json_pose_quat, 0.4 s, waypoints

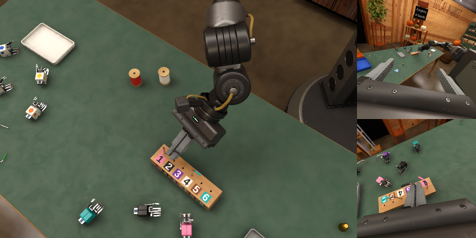R 333 -776 78, 41 -62 -67, -83 -55 0, 2. L 463 64 400, -7 -98 -19, -100 7 4, 110. Camera 621 -759 820, -45 0 -89, 8 100 -4
{"right": {"position": [0.333, -0.776, 0.078], "rotation": [0.191, 0.805, -0.432, 0.358], "gripper": 0.002}, "left": {"position": [0.463, 0.064, 0.400], "rotation": [0.475, 0.536, -0.555, 0.424], "gripper": 0.110}}

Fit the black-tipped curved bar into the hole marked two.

{"right": {"position": [0.333, -0.775, 0.073], "gripper": 0.000}}
